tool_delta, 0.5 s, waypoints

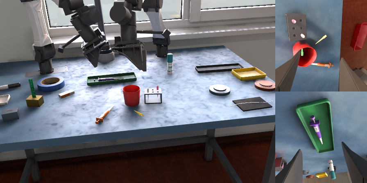R -199 396 1080, 46 89 9, -16 -2 99, 75. L 5 349 874, 2 89 -45, -17 -44 -88, 75. Camera 492, -2 45 89, 100 4 0

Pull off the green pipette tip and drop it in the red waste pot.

R504502487500501500500
